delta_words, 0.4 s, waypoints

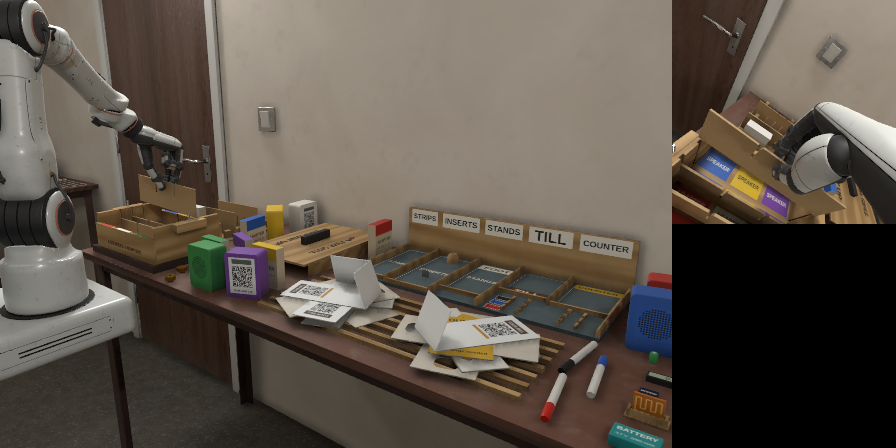R -521 264 1555, 5 99 12, 61 -13 78, 0, tips 22 55 176, 34 76 177, 9 75 177, -15 61 79, -31 60 73. Base. Camera 470, 0 25 97, 100 2 0

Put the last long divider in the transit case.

R right 2 down 6 near 2t502519493i498492497m499492496r501500500l501499501 B500500500
